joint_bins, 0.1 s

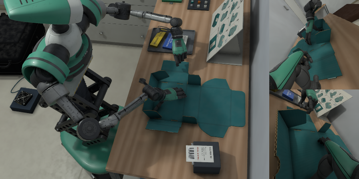R joints 58 30 -70 92 53 -51 7, 518 7 -3, 1 2 -100, 63 77 2, 96, tips 15 -37 106, 22 129 107, 4 131 108, -12 130 105, -30 124 85. L joints 33 51 -26 85 95 -71 -64, 506 264 25, 4 -14 -99, -33 93 -14, 28, tips 16 -17 106, 16 -77 108, 6 -44 74, -10 -40 66, -21 -39 60. Torso joints 249. Base. Camera 744 -859 1290, -26 56 -79, 95 29 -11

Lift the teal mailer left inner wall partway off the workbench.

128 128 128 128 128 128 128 255 128 128 128 128 128 128 128 128 128 128 128 128 128 128 128 128 126 126 124 126 128 125 74 128 128 128 128 128 128 128 128 128 128 128 128 128 128 128 128 128 128 128
